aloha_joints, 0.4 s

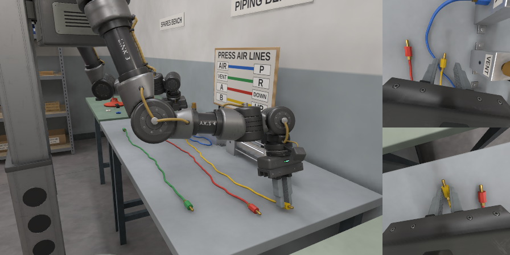R joints 7 18 15 81 4 -90 73, 434 -544 24, -2 -27 -96, -100 8 0, 16. L joints 17 9 -30 90 -3 -98 103, 512 207 61, 16 24 -96, 95 -29 9, 36. Torso joints 923. Base. Camera -84 -938 394, 50 82 -28, 86 -52 1
[0.298, 0.161, -0.516, 1.564, -0.048, -1.715, 1.800, 0.33, 0.131, 0.312, 0.262, 1.408, 0.077, -1.563, 1.271, 0.14, 0.923, 0.000, 0.000, 0.000]

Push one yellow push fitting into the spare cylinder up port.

[0.308, 0.159, -0.476, 1.507, -0.048, -1.704, 1.771, 0.23, 0.132, 0.312, 0.261, 1.402, 0.077, -1.557, 1.272, 0.23, 0.923, 0.000, 0.000, 0.000]
